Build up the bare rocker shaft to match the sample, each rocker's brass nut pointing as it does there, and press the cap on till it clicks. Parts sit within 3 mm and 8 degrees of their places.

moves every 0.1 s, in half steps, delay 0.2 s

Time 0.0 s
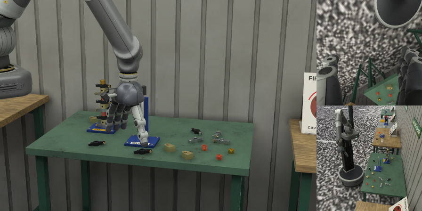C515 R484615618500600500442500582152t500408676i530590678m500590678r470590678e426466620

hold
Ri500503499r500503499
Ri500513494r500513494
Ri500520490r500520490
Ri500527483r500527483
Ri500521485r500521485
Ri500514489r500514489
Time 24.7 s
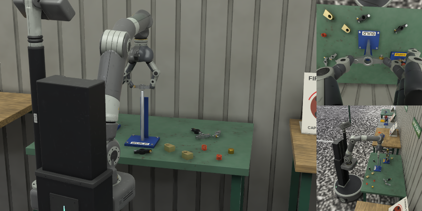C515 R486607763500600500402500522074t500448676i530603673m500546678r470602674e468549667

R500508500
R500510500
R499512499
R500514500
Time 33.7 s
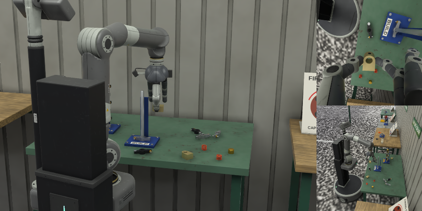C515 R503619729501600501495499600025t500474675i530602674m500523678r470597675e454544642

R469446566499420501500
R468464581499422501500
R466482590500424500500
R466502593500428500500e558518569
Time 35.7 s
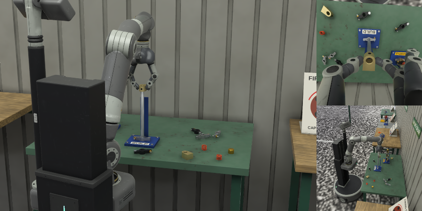C515 R487609764499600502402499521025t500474675i530602674m500523678r470594677e474550665

R501528499
R500536500
R500544500503500500500
R500542497516500496500
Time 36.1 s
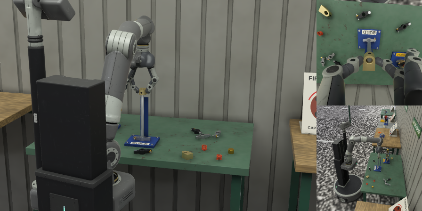C515 R487614764499600502402499521025t500474675i530602674m500523678r470594677e474550665

R500534494531500493500
R499532493539500492500
R497534494539498492500
R497534494539498492500
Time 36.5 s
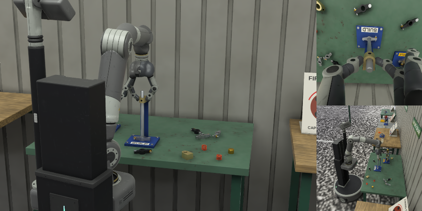C515 R487623764502599514402499521025t500475675i530602674m500523678r470594677e468547657

R499534493540500493500
R499536493540500493500
R500540494537500493500
R500560497524500494500
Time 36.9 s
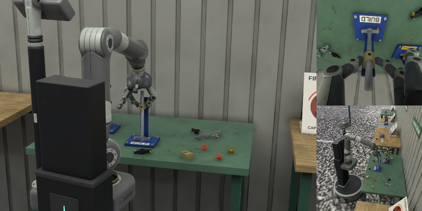C515 R487631763507591541402499520025t500474675i530602674m500523678r470594677e453544643

R501586499
R500592500
R499584499
R499574499
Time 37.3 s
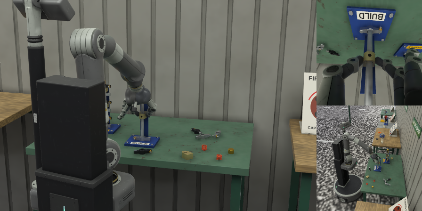C515 R487647763511582556402499520025t500474675i530602674m500523678r470594677e452544642

R500564500
R500542500
R500520500
hold
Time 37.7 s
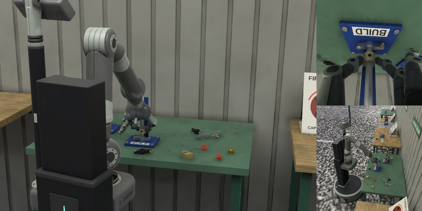C515 R487661763511582556402499520025t500474675i530602674m500523678r470594677e458545648

hold
R500500500
hold
Rt500506498i500505497m500490497
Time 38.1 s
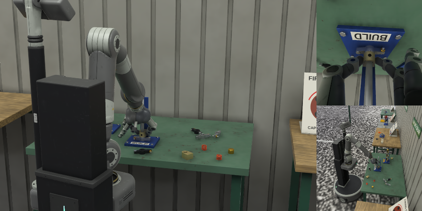C515 R487664763511582556402499520025t500474675i530602674m500523678r470594677e460545649

R500500500t500502499i500502499m500496499
R500502500t500499500i500501500m500501500
Rt500498500i500499500m500502500
Rt500497500m500503500
Rt500496500i500498502m500504500
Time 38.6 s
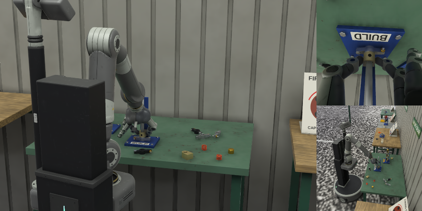C515 R487664763511582556402499520027t500473675i530603674m500524678r470594677e460545649

Rt500488500i500510494m500512500r500515492
Rt500480500i500516489m500519500r500519489
R500496497t500474500i500517488m500525500r500519488
R498486489t500477500i500514489m500523500r500516489
